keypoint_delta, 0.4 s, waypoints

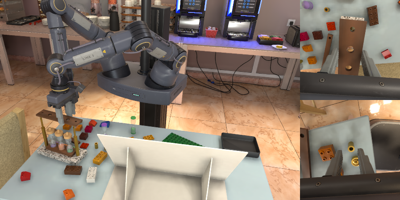R -392 691 1086, 0 100 0, 33 0 94, 30. L -323 543 827, 0 100 0, -35 0 -94, 44. Base. Camera 742, 1 48 88, 100 -3 0

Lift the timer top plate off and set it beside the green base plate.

R530459438491499480506500521 L592500510501500512499499492 B500500500
